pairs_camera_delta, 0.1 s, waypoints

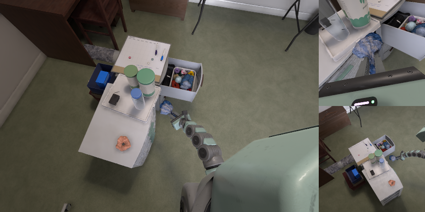R 77 49 951, -43 -33 84, 82 -53 21, 16. Base. Camera 1174, 0 -36 -93

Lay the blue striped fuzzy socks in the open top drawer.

position x=+15 y=-27 z=+20 rotation rx=-0.9 ry=+2.9 rz=+4.6 grip=-7
